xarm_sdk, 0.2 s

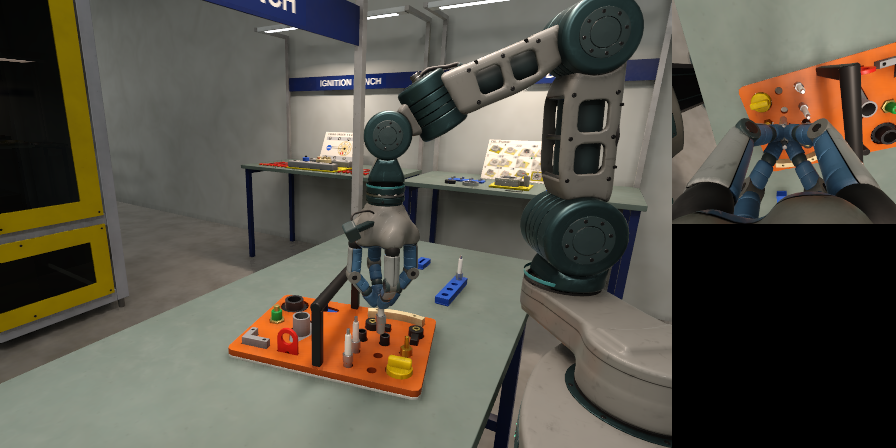R 411 7 127, 0 -1 -100, 70 -71 0, 5, tips 0 -11 157, 11 0 157, 0 13 157, -12 0 157. Base. Camera 131 551 413, 55 -80 -26, -82 -57 1
arm.set_servo_cartesian([411.2, 6.8, 127.3, 179.8, 0.3, 44.8])
arm.set_gripper_position(24)
arm.move_thumb(0.0, -10.8, 156.5)
arm.move_index(11.2, 0.0, 157.0)
arm.move_middle(0.0, 12.9, 156.6)
arm.move_ring(-12.2, 0.0, 156.9)
base.move(0.0, 0.0, 0.0)

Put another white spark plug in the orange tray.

arm.set_servo_cartesian([411.3, 7.9, 103.4, 179.8, -0.2, 44.5])
arm.set_gripper_position(0)
arm.move_thumb(0.0, 1.9, 149.3)
arm.move_index(-9.8, 1.0, 144.0)
arm.move_middle(-1.0, -8.1, 143.6)
arm.move_ring(8.8, 1.0, 143.9)
